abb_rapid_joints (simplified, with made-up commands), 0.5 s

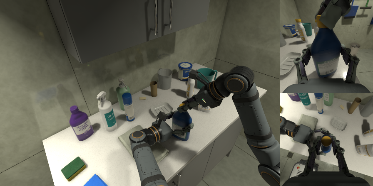R joints 37 14 113 26 -107 -4, 605 -225 193, 63 18 -76, 28 -96 0, 32. L joints 66 -21 10 79 -72 77, 609 -230 107, -7 -99 -10, -100 7 -1, 81. Torso joints 581. Camera 306 169 631, 68 -43 -60, -58 -81 -8
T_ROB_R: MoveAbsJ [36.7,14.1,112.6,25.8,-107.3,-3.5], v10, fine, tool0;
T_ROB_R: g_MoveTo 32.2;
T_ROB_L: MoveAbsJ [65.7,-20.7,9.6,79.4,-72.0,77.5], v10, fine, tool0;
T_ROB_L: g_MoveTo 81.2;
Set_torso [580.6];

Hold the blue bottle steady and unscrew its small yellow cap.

T_ROB_R: MoveAbsJ [37.8,26.3,104.2,53.7,-100.3,-19.3], v300, fine, tool0;
T_ROB_R: g_MoveTo 0.0;
T_ROB_L: MoveAbsJ [65.5,-20.7,9.6,80.0,-72.0,77.5], v10, fine, tool0;
T_ROB_L: g_MoveTo 72.0;
